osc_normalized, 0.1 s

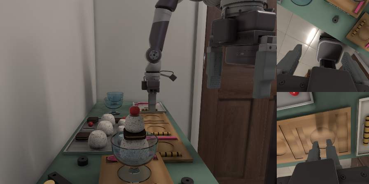R 424 -293 57, 0 1 -100, -34 -94 -1, 18. L 495 186 220, 0 0 -100, 0 -100 0, 94. Base. Camera 797 450 272, -38 -91 -18, -92 38 1

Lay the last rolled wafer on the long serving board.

[-0.051, -0.143, -0.001, 0.000, 0.000, 0.000, 0.62, 0.000, 0.000, 0.000, 0.000, 0.000, 0.000, -1.00, 0.000, 0.000, 0.000]
